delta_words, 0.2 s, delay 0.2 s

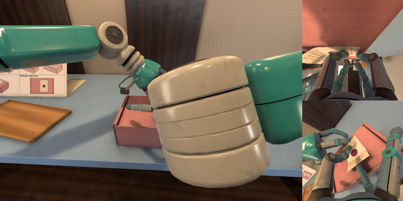R 47 177 256, 5 54 84, -3 84 -54, 29, tips 0 -21 123, 96 0 109, 0 21 122, -96 0 109. L 56 191 345, 73 69 -2, -45 50 74, 23, tips 0 21 125, 21 0 125, 0 -16 123, -16 0 123. Base. Head 2 31. Camera 1127, 0 52 85, 100 0 0

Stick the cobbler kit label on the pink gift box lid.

R down 1 away 1 tipaway 0 close 1t500500499i501500499m500500501r501500501 L down 9 tipaway 0 close 2t500497500i501500502m500499500r500500499 B500500500 E501499
